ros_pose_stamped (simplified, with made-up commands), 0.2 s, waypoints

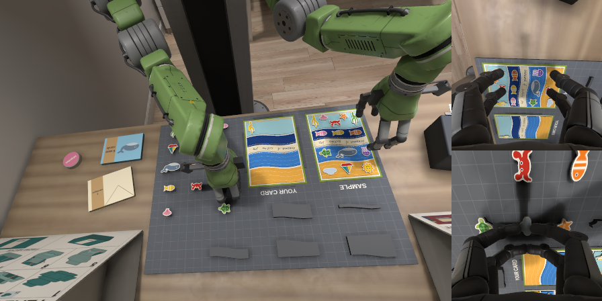R 507 49 817, 0 8 -100, -100 1 0, 11, tips 18 -15 131, 18 12 131, -18 6 129, -18 -6 129. L 422 402 880, 0 0 -100, 100 0 0, 76, tips 18 46 147, 18 -46 147, -18 -46 147, -18 46 147. Base. Camera 730 114 1415, -47 -11 -88, 3 99 -15
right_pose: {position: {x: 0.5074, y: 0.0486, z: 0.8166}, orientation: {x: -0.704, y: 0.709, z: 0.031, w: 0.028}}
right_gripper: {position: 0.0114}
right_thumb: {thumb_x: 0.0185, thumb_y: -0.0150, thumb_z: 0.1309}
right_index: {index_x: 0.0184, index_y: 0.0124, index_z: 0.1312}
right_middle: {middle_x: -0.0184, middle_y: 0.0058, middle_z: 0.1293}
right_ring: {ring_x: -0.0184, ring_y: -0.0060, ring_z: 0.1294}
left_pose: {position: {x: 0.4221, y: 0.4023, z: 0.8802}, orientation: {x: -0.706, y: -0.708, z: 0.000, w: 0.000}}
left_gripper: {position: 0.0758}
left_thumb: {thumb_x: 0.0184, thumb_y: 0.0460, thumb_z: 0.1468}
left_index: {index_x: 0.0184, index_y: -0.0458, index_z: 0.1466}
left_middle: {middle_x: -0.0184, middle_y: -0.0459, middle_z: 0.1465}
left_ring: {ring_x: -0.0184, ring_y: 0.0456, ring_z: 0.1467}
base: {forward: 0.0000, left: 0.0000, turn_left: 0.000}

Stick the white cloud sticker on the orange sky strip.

right_pose: {position: {x: 0.4991, y: 0.0989, z: 0.8266}, orientation: {x: -0.703, y: 0.710, z: 0.030, w: 0.029}}
right_gripper: {position: 0.0000}
right_thumb: {thumb_x: 0.0184, thumb_y: -0.0080, thumb_z: 0.1279}
right_index: {index_x: 0.0184, index_y: 0.0022, index_z: 0.1259}
right_middle: {middle_x: -0.0184, middle_y: -0.0001, middle_z: 0.1260}
right_ring: {ring_x: -0.0184, ring_y: -0.0003, ring_z: 0.1266}
left_pose: {position: {x: 0.4220, y: 0.4023, z: 0.8800}, orientation: {x: -0.706, y: -0.708, z: 0.000, w: 0.000}}
left_thumb: {thumb_x: 0.0184, thumb_y: 0.0455, thumb_z: 0.1467}
left_index: {index_x: 0.0184, index_y: -0.0465, index_z: 0.1465}
left_middle: {middle_x: -0.0184, middle_y: -0.0465, middle_z: 0.1465}
left_ring: {ring_x: -0.0184, ring_y: 0.0459, ring_z: 0.1467}
base: {forward: -0.0005, left: 0.0002, turn_left: 0.000}
